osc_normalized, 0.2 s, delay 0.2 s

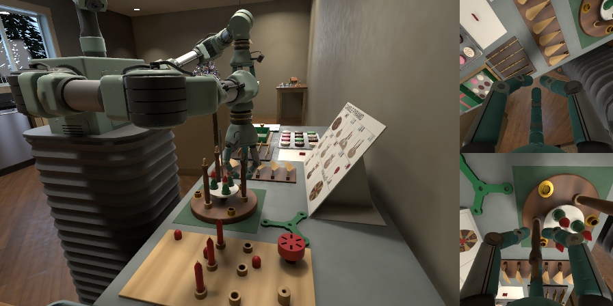R 485 -38 116, 1 -1 -100, -87 50 -1, 23, tips 0 -21 146, 16 10 146, -16 10 146. L 423 297 322, 0 0 -100, -1 -100 0, 14, tips 0 15 147, 13 -8 147, -13 -8 147. Base. Camera 614 -660 401, -24 91 -33, 97 24 -4

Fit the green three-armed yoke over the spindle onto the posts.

[0.031, -0.019, 0.205, -0.001, 0.001, 0.013, 0.36, 0.000, 0.000, 0.000, 0.000, 0.000, 0.000, 0.000, 0.000, 0.000, 0.000, 0.000, 0.000, 0.000, 0.000, 0.000, 0.80, 0.000, 0.000, 0.000, 0.000, 0.000, 0.000, 0.000, 0.000, 0.000, 0.000, 0.000, 0.000]
